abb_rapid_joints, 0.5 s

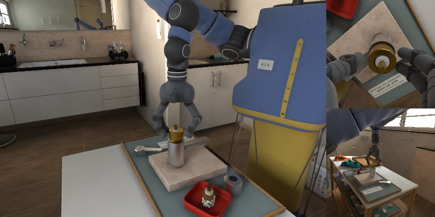R joints 129 33 -127 127 -61 18 -120, 603 -151 913, -1 0 -100, 48 -88 0, 58, tips 0 -41 176, 15 39 178, -15 39 178. Torso joints 566. Camera 1077 259 1231, -66 -66 -35, -70 71 -1
MoveAbsJ [128.6,32.8,-126.5,127.4,-60.6,17.7,-119.9], vmax, fine, tool0;
g_MoveTo 57.7;
Set_thumb [0.0,-40.9,176.2];
Set_index [15.2,39.3,177.8];
Set_middle [-15.2,39.3,177.7];
Set_torso [565.5];

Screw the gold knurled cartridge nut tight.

MoveAbsJ [129.5,32.2,-127.9,127.6,-59.4,17.7,-154.0], vmax, fine, tool0;
g_MoveTo 57.6;
Set_thumb [0.0,-41.2,176.2];
Set_index [15.2,39.8,177.8];
Set_middle [-15.2,39.4,177.7];
